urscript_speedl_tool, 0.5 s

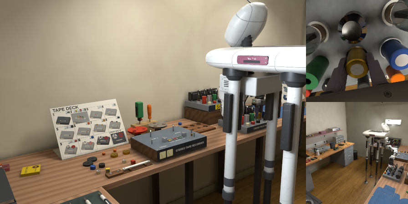R 750 524 1933, 0 100 0, 85 0 53, 34. Base. Camera 610, -1 21 98, 100 3 0

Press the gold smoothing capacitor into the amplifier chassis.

speedl(in_tool([0.000, 0.000, -0.029, 0.00, 0.00, 0.00]), a=5)
rq_move(142)
set_base([0.000, 0.000, 0.000])
